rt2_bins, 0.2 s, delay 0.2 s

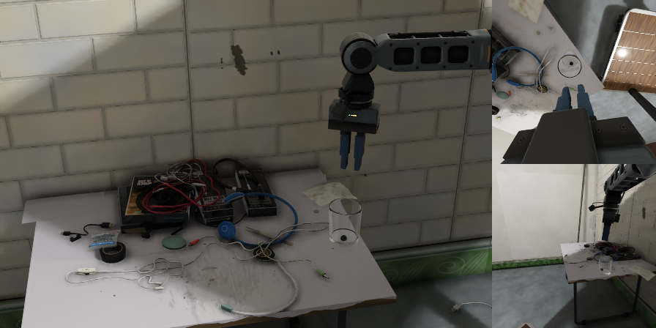R 657 -47 611, -3 10 -99, -96 -29 0, 16. Camera 106 1113 1275, 51 -73 -46, -83 -56 -2

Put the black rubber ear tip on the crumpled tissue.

0 128 128 113 128 128 128 211
